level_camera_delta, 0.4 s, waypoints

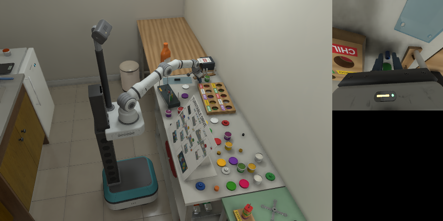R 335 1436 2011, 31 93 19, -50 0 86, 26. Base. Camera 1462, 1 67 74, 100 -1 0

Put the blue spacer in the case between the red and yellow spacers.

R500500499500500500484
